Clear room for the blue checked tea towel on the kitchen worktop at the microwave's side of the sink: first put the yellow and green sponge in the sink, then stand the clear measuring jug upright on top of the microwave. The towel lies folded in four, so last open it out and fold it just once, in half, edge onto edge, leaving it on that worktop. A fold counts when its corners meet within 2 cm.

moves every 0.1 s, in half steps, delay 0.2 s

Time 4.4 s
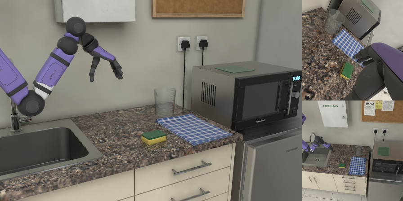C516 R453563559500600501587499549093t515490622i521603619m504605623r487605619l472601598e390580520

hold
Rt500498500i500502499
Rt500491498i500510495m500506497r500503499
Rt500482493i500519488m500512493r500507496l499506496
Rt501477486i500522484m500519487r500519488l498513490
Rt500482486i500516486m500518485r500520485l497519482
Rt499490489i500510489r500517487l497517482
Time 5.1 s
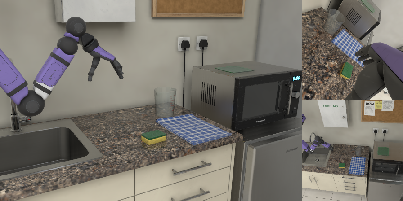C516 R453563559500600501587499549093t515478618i521617612m504613618r487610617l471605596e390580520

Rt499496494i500504495m500509492r500507493
Rr500506494
Ri500499501m500501500r500501498l501500500
R520518502497500497500t500503502m500499501r500499500l501498502
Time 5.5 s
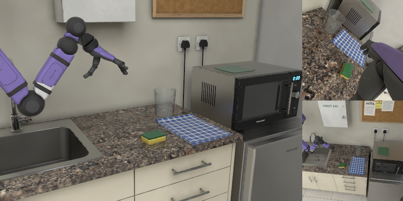C516 R453563559500600501587499549093t514463605i521630599m504630604r487629603l468623578e390580520

R553548505491500495500t500511509i500495504m500495503r500496504l502497505
R575572508489500495500t500505503i500495504m500496503r500496504l501497504
R583576508490500493500t500506504r500495504l501496505
R583578508492498491500t501513507i500493505m500495504r500496503l501497504
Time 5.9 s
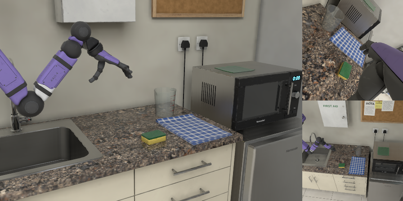C516 R460569560502600497587500549093t514469610i521627602m504628606r487628603l469621580e389581519

R585576509496496493500t500502501i500497503m500496504r500496503l501497503
R585576509499494496500t500501503i500497503m500496504r500496503l501498503
R586576507501494498500t500498500i500498502m500497503r500496503l501497503
R586578505504492499500t500502502i500497503m500496504r500497503
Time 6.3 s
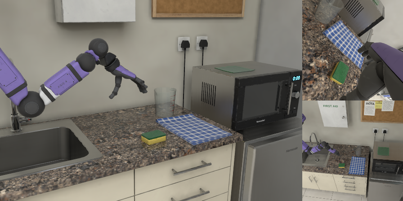C516 R477584561506599491586499550093t515476614i521621606m504623610r487623607l470617585e391580517

R584576504508492502500t500503501i500496503m500495503r500497503l501496504
R580572503510492507500i500496503m500495504r500497503
R575566506513494512500i500495503m500495503r500495503l500497503
R556546502512496510500t500498499i500496503l500497502
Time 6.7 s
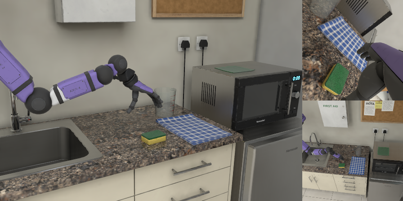C516 R495600562505600494584499555093t515476615i521618610m504618614r488619611l471614589e399576515

R529522500t500505502i500497501
Rt501521507i500491504m500494502l500499501
Rt500505502i500499500m500499500
Rt501516504i500493503m500495501
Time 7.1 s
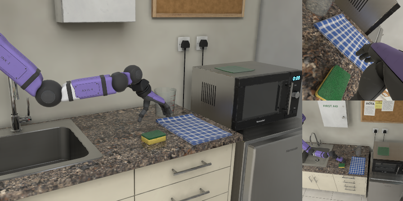C516 R504608563500600500582500557093t515479617i521613613m504614617r488615613l472610592e409569514

Rt500491496i500504499m500503499
R502506501t500499499i500502499m500501500r500499501l500499501
R505538504t500491497i500506498m500504499
R507568504500502500500t500501500i500501499m500501500r500497503l500497502
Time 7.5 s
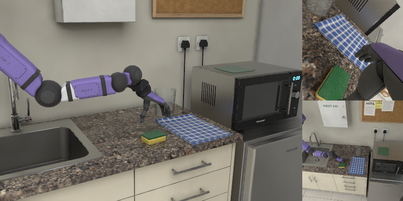C516 R504608563500600500582500557093t515489620i521610614m504612618r488615613l471610592e409569514

R505580504t500497499i500499501m500498502r500497502
R506572502500502500500t500501502i500497503m500496503r500495503l500496503
R502562501i500498502m500496503
R500552500i500496503m500497502
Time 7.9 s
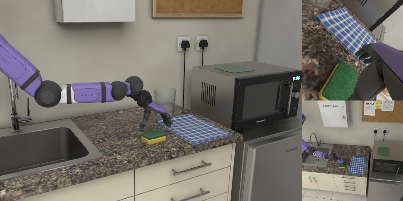C516 R505621564500600500583500556093t515485619i521612614m504613618r488612616l471607594e408570515

R498530499t500503500i500498500m500499500
R500510500t500509502i500495502m500497501
Rt500500499i500499501m500499501
Rt500502501i500496502m500496502r500495502l500494504
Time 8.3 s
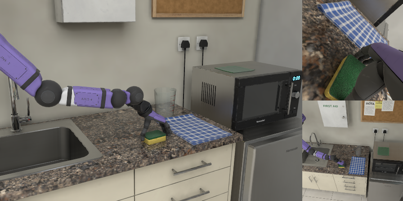C516 R506629564500600500583500556093t515487620i521608616m504609620r488609618l471605596e408570516

R500500500t500507501i500490504m500489502r500488502l501489506
Ri500488504m500488501
Rt500508501m500489501r500488500l500494503
Rt500506500i500493502m500495500r500496500l500498501
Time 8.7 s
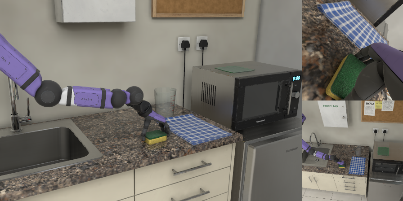C516 R506629564500600500583500556093t515493622i521601620m504601623r488601620l472598601e408570516

Rt500506500m500495500r500496500
Rt500501500i500495501m500496500l500499501
Rt500504501i500498501m500499500r500495500l500496502
Rt500509501i500496501m500498500
Rt500515501i500494501m500497500
